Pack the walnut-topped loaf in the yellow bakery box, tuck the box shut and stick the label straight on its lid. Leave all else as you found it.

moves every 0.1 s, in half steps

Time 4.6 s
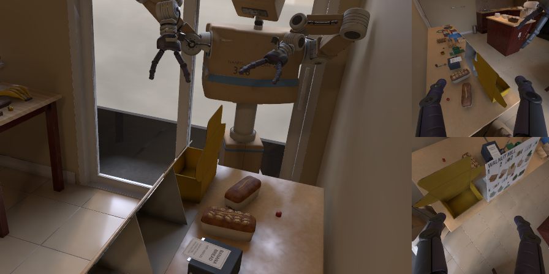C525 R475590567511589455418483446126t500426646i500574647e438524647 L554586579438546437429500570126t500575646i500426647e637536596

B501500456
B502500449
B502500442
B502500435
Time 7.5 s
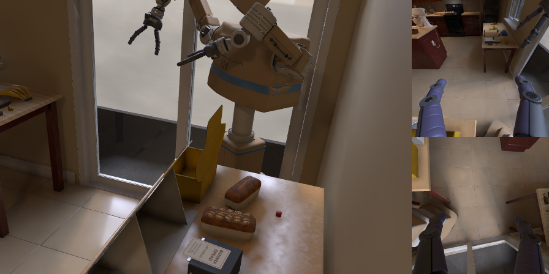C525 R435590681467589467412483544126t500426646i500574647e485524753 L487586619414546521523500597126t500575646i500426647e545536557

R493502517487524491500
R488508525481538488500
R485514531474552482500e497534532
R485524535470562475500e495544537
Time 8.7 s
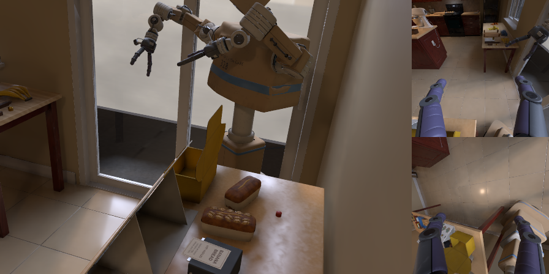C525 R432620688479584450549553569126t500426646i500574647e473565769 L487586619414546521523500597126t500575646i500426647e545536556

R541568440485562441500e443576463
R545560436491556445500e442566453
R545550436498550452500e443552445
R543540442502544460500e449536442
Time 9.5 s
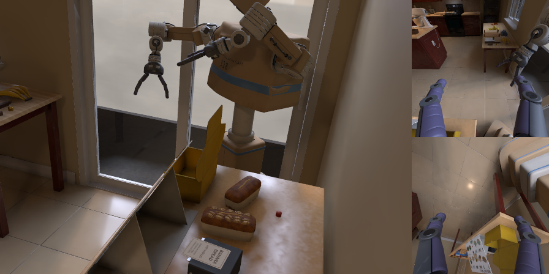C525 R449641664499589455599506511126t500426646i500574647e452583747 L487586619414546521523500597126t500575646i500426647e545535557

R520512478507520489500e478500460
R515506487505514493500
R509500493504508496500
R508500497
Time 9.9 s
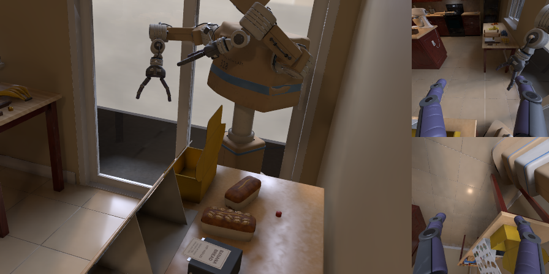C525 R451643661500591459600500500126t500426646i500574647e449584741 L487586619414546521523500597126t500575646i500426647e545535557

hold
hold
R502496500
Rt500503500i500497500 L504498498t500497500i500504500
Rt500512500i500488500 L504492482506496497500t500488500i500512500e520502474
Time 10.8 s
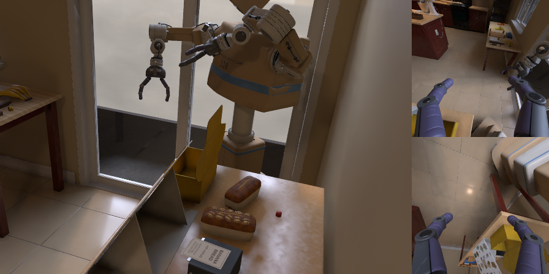C525 R452643661500591459600500500103t500440646i500559647e448584740 L487581606416551518511483598104t500560646i500440647e560536543

Rt500506500i500489500 L506462405533478483500t500501501i500508501
Rt500506500i500488500 L507466401534476481500t500505500i500501500
Rt500507500i500488500 L509470399534476481500t500501500i500502500
Rt500507500i500488500 L513476396532474481500t500488500i500516500
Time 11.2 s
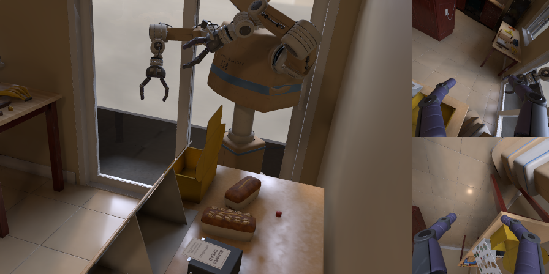C525 R451643661500591459600500499081t500448646i500545647e449584741 L488574584420557518490458590101t500562647i500444647e577544530

Rt500508500i500488500 L517482396532472481500t500497500i500501500
Rt500508500i500488500 L519488398532472481500t500499499i500496499
Rt500508500i500488500 L521492396530470481500i500491499
Rt500508500i500495500 L523500400529470483500
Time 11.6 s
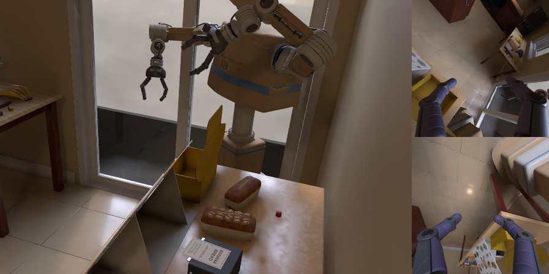C525 R452643660500591459600500499058t500457646i500531647e449584741 L492572561425564517466441573096t500557646i500445647e588549526

Rt500511500i500495500 L525504399528470481500e530508495
Rt500512500 L530510403528468481500i500499500e528494502
Rt500505500 L532514403528466481500e526492502
Rt500507498i500486496 L534520405528466481500e520490504
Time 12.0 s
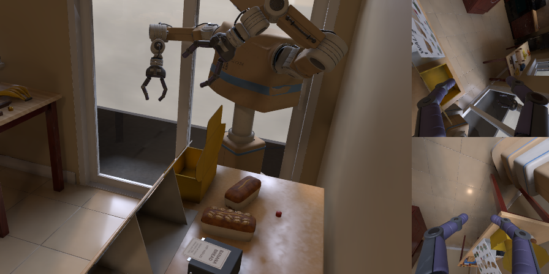C525 R452643660500591459600500500041t500469646i500527647e449584741 L498575538431571516442433547097t500557646i500443647e595549526

Rt500502499i500497499 L534526405528466481500e514490505
Rt500510498i500487497 L536532408524466482500e508488505
Rt500502501i500506502 L538536412524464482500e503484506
L539540418524462482500e494490505
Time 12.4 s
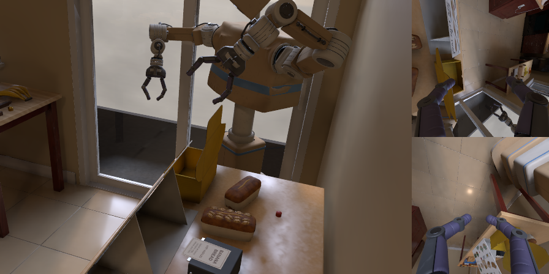C525 R452643660500591459600500499025t500476645i500518645e449584741 L505582518437576514425436515097t500557646i500443647e598547527

L541548418524462482500e488492503
L541554424524460482500e482500500
L542556428522460482500e476508496
L543564436522460482500
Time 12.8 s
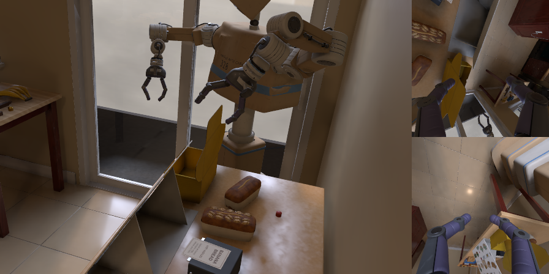C525 R452643660500591459600500499035t500474646i500525647e449584741 L515595500444582513418447480097t500557646i500443647e595547527

L543570442522458482500
L546576448521456482500
L546582456520456480500
L541584466521456482500
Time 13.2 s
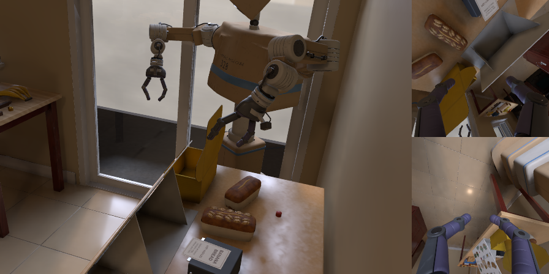C525 R452643660500591459600500499035t500474646i500525647e449584741 L524612488452587511424465446097t500557646i500443647e591553525

L540590474519454482500
L539592487517456482500
L538592495515456485500
L536596503515456485500
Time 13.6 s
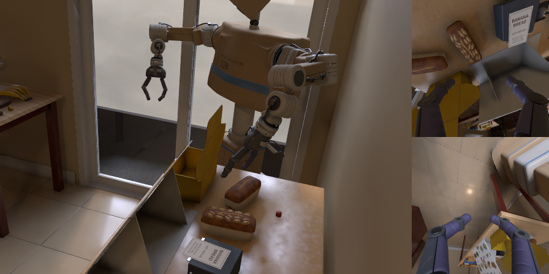C525 R452643660500591459600500499035t500474646i500525647e449584741 L533633483461592508444483419097t500557646i500443647e592563522

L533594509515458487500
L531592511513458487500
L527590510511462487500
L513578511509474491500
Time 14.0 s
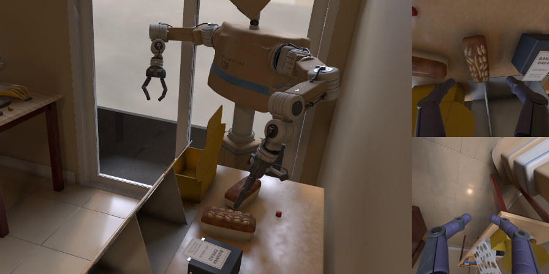C525 R452643660500591459600500499035t500474646i500525647e449584741 L540655484469595507471497404097t500557646i500443647e595573521

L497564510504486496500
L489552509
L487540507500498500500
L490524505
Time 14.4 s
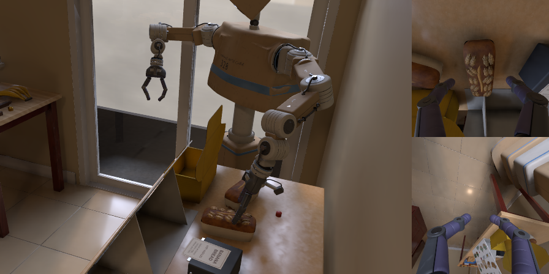C525 R452643660500591459600500499035t500474646i500525647e449584741 L538667486470595507477500403097t500557646i500443647e591579521

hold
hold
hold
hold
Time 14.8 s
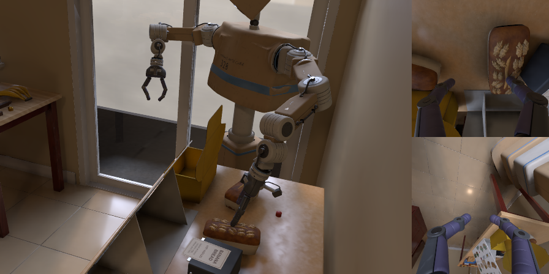C525 R452643660500591459600500499035t500474646i500525647e449584741 L537669486470595507477500403097t500557646i500443647e590580521

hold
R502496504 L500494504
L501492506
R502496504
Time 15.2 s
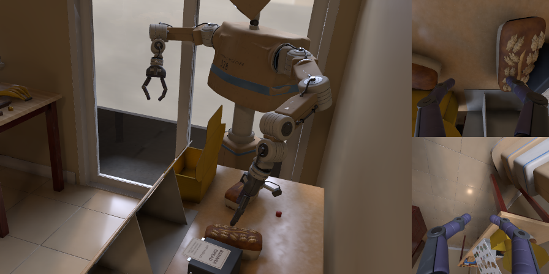C525 R452643661500591459600500499035t500474646i500525647e449584741 L537668486470595507477500403097t500557646i500443647e591580521

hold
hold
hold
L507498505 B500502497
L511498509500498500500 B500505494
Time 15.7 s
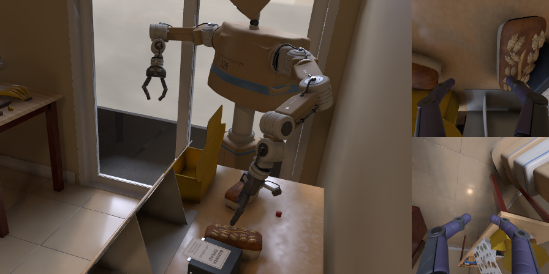C525 R452643661500591459600500499035t500474646i500525647e449583741 L537668486470595507477500403097t500557646i500443647e591580521

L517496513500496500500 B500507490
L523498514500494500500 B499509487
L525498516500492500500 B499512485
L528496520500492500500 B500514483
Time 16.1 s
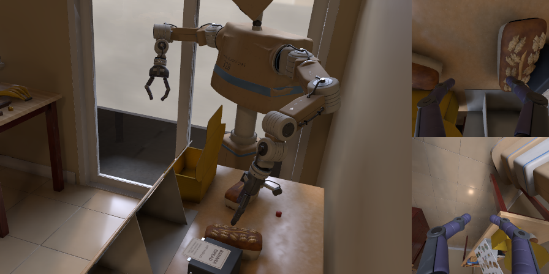C525 R455643662498591459600500495035t500474646i500525647e455583742 L538668487470595507478500403097t500557646i500443647e596579516

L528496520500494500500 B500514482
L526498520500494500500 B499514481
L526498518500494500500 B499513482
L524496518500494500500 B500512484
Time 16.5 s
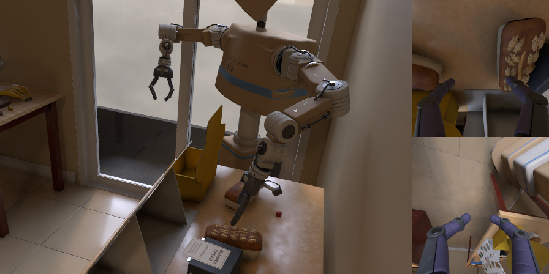C525 R460643662496591460599500489035t500474646i500525647e464583743 L537668486470595506477499403097t500557646i500443647e601579510

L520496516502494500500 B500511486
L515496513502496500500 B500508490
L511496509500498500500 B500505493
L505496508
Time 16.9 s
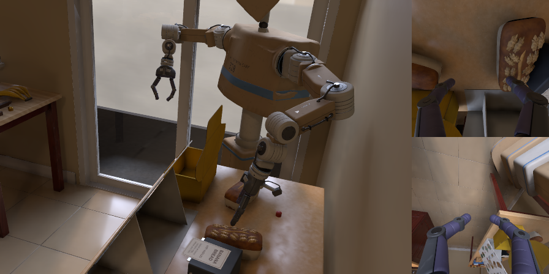C525 R461643662495591460599500486035t500474646i500525647e469583743 L537668486470595507477500403097t500557646i500443647e602579506

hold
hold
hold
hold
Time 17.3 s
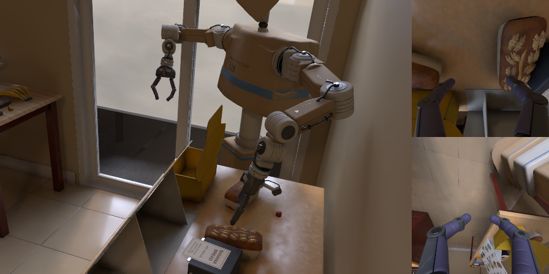C525 R461643663495591460599500486035t500474646i500525647e469583743 L537668487470595507477500403097t500557646i500443647e602579506

L504490482t500495500i500505500
L507484461
L506486449500498500500t500495500i500505500
L505492445500494500500i500504500
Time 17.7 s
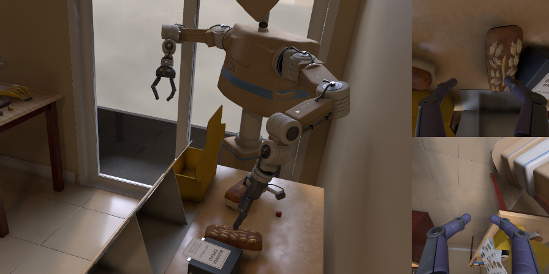C525 R461643663495591460599500486035t500474646i500525647e469583743 L538666477470595507478501402088t500552646i500448647e599579506

L505500447498492500500
L508506451498490500500t500503500i500501500
L506508459498490502500t500496500i500510500
L504508472498492502500t500498500i500501500
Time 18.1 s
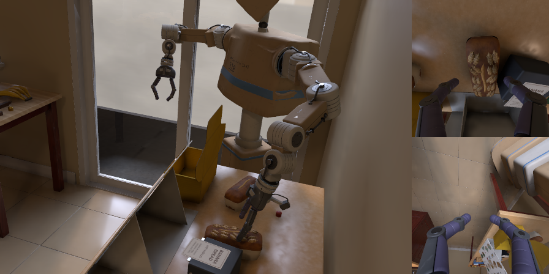C525 R461643663495591460599500486035t500474646i500525647e469583743 L539668467469595505485500401081t500551646i500453647e592580505

L503504486500494500500t500493500i500510500
Lt500500501i500496500
Lt500501500
hold
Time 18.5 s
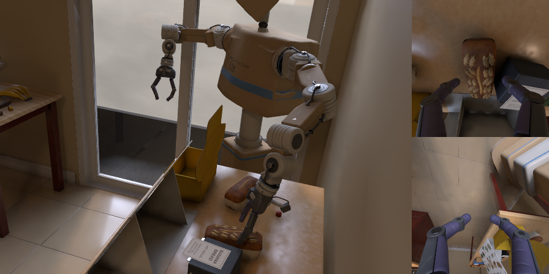C525 R461643663495591460599500486035t500474646i500525647e469583743 L539669466469595504487500401081t500550646i500452647e590581506

hold
L496508504
L492520505
L490526505
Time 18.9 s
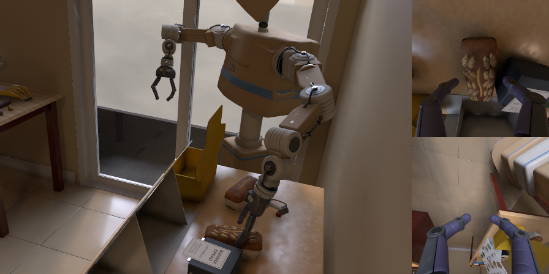C525 R461643663495591460599500486035t500474646i500525647e469583743 L538672466469595505486500401083t500550646i500451647e588582506

L490526505
L490526505
L492524505
L492522505
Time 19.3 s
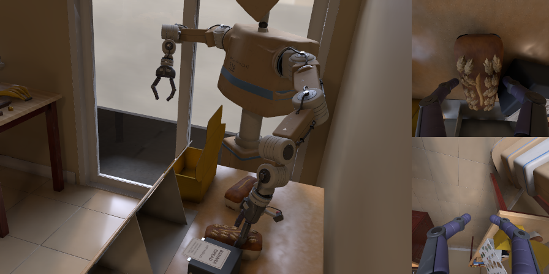C525 R461643663495591460599500486035t500474646i500525647e469583743 L536678466469595505487500401083t500550646i500451647e584586507

L492520505
L496510504
hold
L500496504
hold
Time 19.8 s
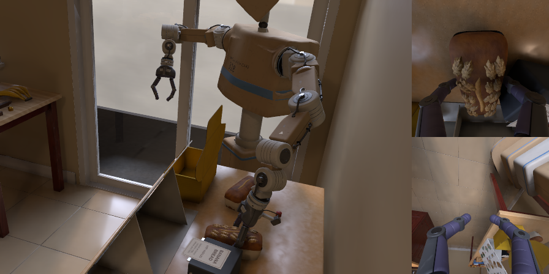C525 R461643663495591460599500486035t500474646i500525647e469583743 L535681466469595504487500401083t500550646i500451647e582589507

Lt500494500i500505500
hold
hold
Li500505500
Li500505500
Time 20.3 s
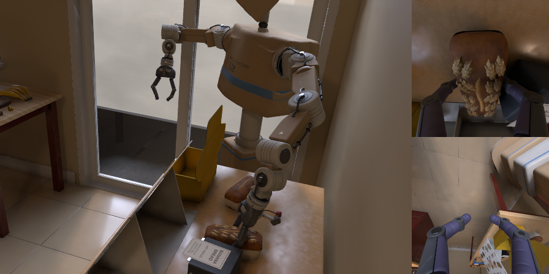C525 R461643663495591460599500486035t500474646i500525647e469583743 L535681466469595504487500401072t500545646i500456647e582589507

Li500505500
Lt500496500i500505500
Lt500495500i500505500
Lt500495500i500501500
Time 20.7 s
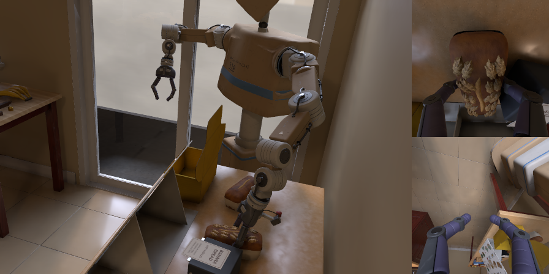C525 R461643663495591460599500486035t500474646i500525647e469583743 L535681467469595504487500401065t500542646i500460647e582589507

Lt500499500
Lt500497500i500505500
Lt500494499i500511498
L502492504t500492499i500514498
L507470505t500491499
L509442507i500513498
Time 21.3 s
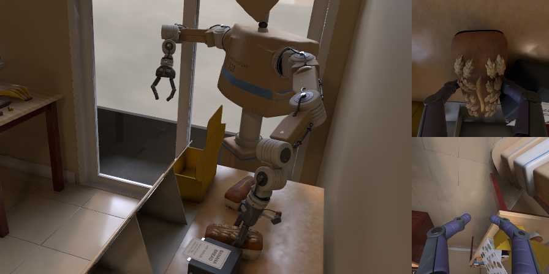C525 R461643663495591460599500486035t500474646i500525647e469583743 L535679467469595504487500401061t500540646i500463646e584587507

L513426509t500491499
L513418511
L513416513
L511420515500502500500
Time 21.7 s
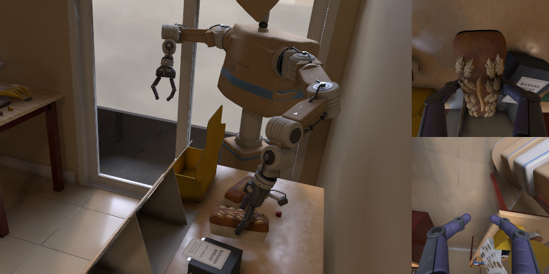C525 R461643663495591460599500486035t500474646i500525647e469583743 L538663468469595504487500401058t500538646i500464646e593578505

L510424517500510498500
L506428522500516498500t500491499i500512498
L500446528500526498500
L497464534500534498500
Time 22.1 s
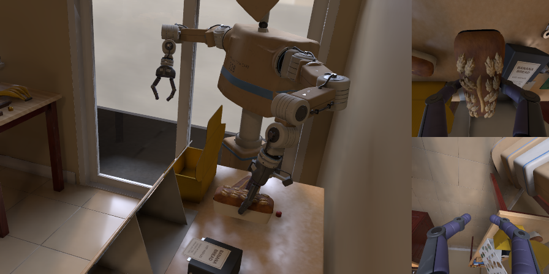C525 R461643663495591460599500486035t500474646i500525647e469583743 L539649472471595507475499403055t500537646i500465646e596573505

L493480535500536498500e480482502
L491488535500536498500e476480502
L493490535500536498500e476482502
L495490535500536498500e478480502
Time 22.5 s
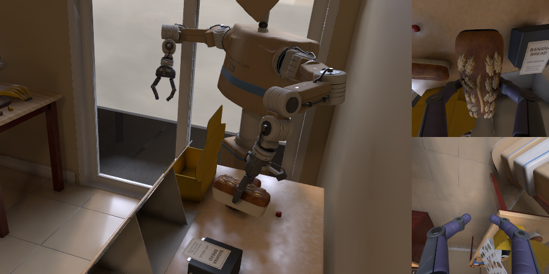C525 R461643663495591460599500486035t500474646i500525647e469583743 L537647479475596514449499414054t500536646i500466646e593569506

L495492535502536500500
L495492535502536500500
L497492534502536500500
L497490536502538502500t500491498i500512498
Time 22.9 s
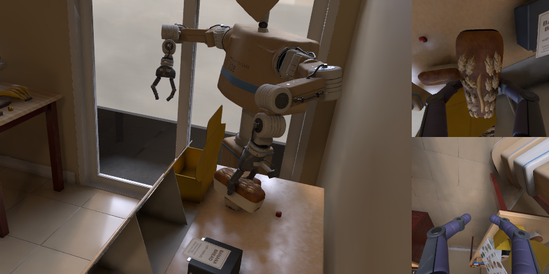C525 R461643663495591460599500486035t500474646i500525647e469583743 L536646486480596521428500431053t500536646i500466646e590567506

L497492536502536502500
L499492532502532502500
L498492524502524502500
L500494518500516502500
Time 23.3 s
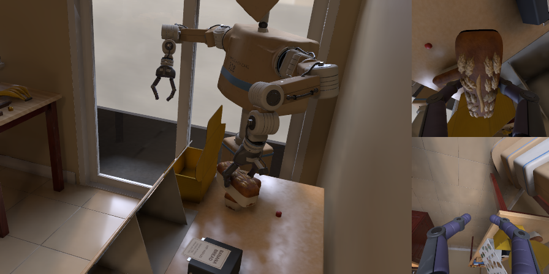C525 R461643663495591460599500486035t500474646i500525647e469583743 L535645493485595527413500450052t500535646i500467646e588566506

L501494512500510500500
hold
hold
hold
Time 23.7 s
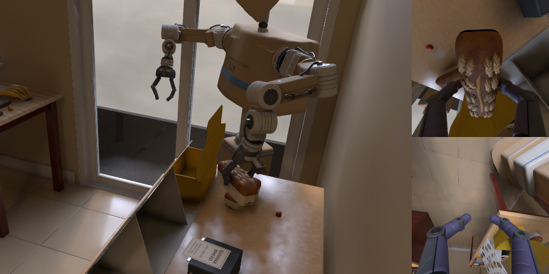C525 R461643663495591460599500486035t500474646i500525647e469583743 L535645494486595528411500454051t500535646i500467646e587565506

hold
hold
B501496505
B502489515
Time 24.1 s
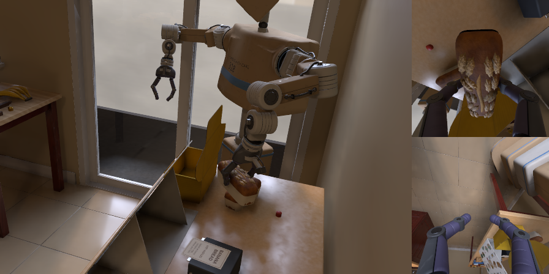C525 R461643662495591460599500487035t500474646i500525647e468583743 L536645494486595528411500454051t500535646i500467646e587565507

B503482525
B504475534
B505467545
B506461553
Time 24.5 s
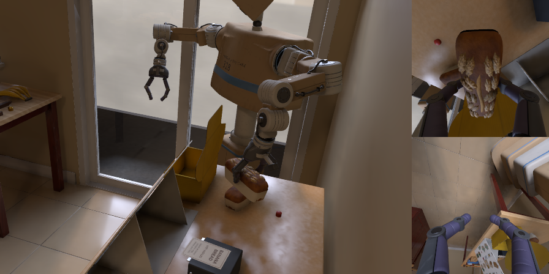C525 R453643660499591459600500497035t500474646i500525647e452583741 L544645500483595526417500445051t500535646i500467646e595565518

B508455561
B509451567
B510448572
B511446574
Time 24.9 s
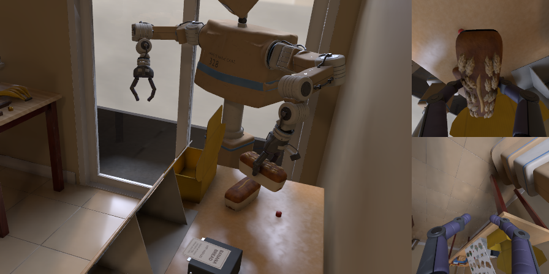C525 R438643654507591460598500517035t500474646i500525647e420584732 L560645516478595522429500429051t500535646i500467646e605565543

B512444577
B511444578
B511443579
B511445575
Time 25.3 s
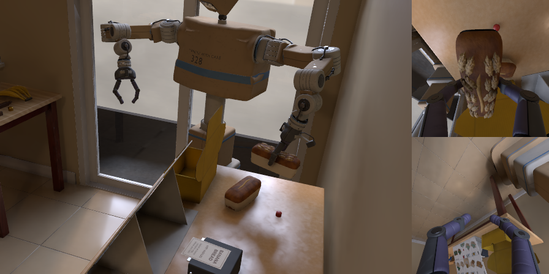C525 R422643642517591463592500540035t500474646i500526647e387584714 L573645537473595516448500414051t500535646i500467646e611565574

B511446573
L500496502 B510450568
B508456562
B507460556
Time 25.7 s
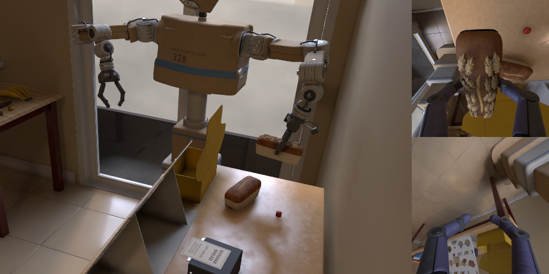C525 R410643629524591467581499559035t500474646i500526647e361584692 L580645557471595510467500405051t500535646i500467646e610566602

B506465548
B505472538
B503480528
B502486518
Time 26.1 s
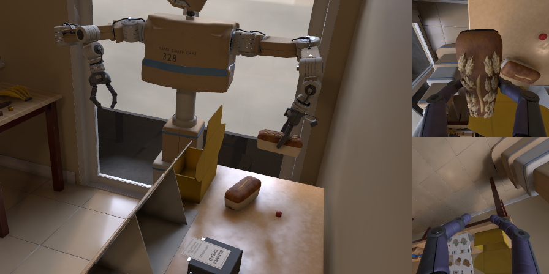C525 R405643620528591470573499568035t500474646i500526647e349583677 L583645570470595507479500402051t500535646i500467646e607566618

B501494508
B501497504
B502495509
B503490516
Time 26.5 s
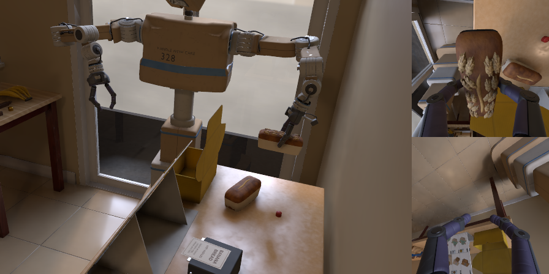C525 R406643618529591471571500570035t500474646i500526647e346583673 L584645573469595506482500402051t500535646i500467646e606566621

B504485523
B506480530
B507476537
B509472544
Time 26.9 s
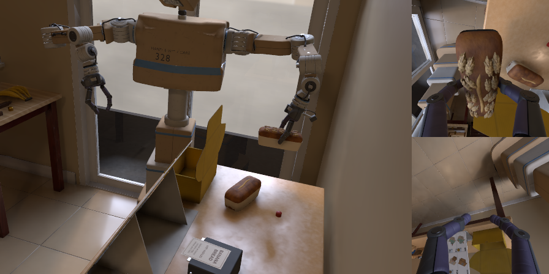C525 R403643610531591474565500576035t500474646i500526647e340584660 L585645581469595503491500400051t500535646i500467646e603565631

B510469549
B512465555
B513461562
B514459565
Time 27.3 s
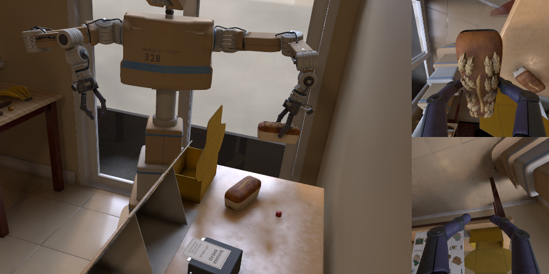C525 R402643595535591479551500586035t500474646i500526647e331584633 L586645597469595498508500400051t500535646i500467646e595566649

B515456569
B516453573
B518451578
B518451578
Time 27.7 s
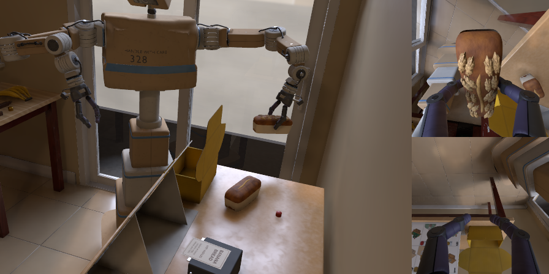C525 R403643575539591488531500595035t500474646i500526647e326584596 L583645617470595491529500404051t500535646i500467646e580566670

B519448582
B518448582
B519448583
B519449581
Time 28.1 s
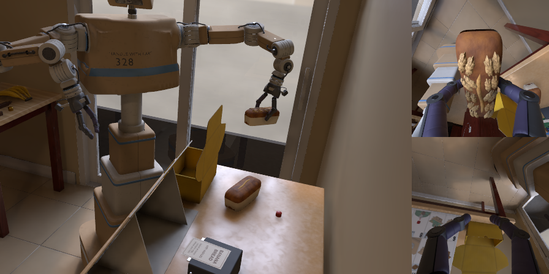C525 R411643553541591498506500600035t500474646i500526647e331584554 L574645638473595484552500415051t500535646i500467646e558566689

B519448583
B518450580
B518450579
B517452576
